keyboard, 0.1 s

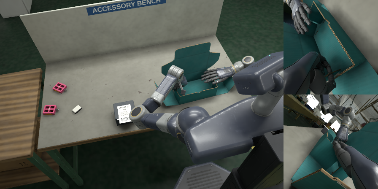R 377 1152 939, -51 86 -4, -82 -51 -26, 27, tips 47 106 75, 26 143 97, 4 153 102, -17 145 97, -40 123 85. L 136 1132 903, -41 89 21, -86 -30 -41, 0, tips 18 -37 106, 20 -52 106, 7 -45 63, -10 -43 56, -22 -41 51. Base. Camera 1172, -5 79 61, 100 6 0

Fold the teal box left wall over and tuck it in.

R> s1 k1 j1 z4 L> thumb 0 -1 -1
